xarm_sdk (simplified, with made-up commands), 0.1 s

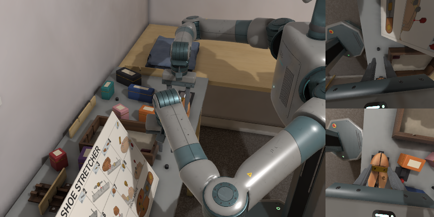R 463 -208 60, 0 0 -100, 97 -25 0, 59. L 522 89 93, -4 -34 -94, 99 -11 0, 29. Base. Camera 587 1065 905, -4 -83 -55, -100 4 2
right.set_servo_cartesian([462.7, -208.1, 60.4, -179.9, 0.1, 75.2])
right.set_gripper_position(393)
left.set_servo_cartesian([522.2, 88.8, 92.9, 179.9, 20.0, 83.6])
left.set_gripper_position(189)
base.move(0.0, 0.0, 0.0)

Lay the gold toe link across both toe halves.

right.set_servo_cartesian([461.8, -208.3, 54.5, -179.9, 0.1, 75.2])
right.set_gripper_position(326)
left.set_servo_cartesian([521.7, 88.4, 93.0, 179.9, 20.0, 83.6])
base.move(-0.1, 0.0, 0.0)
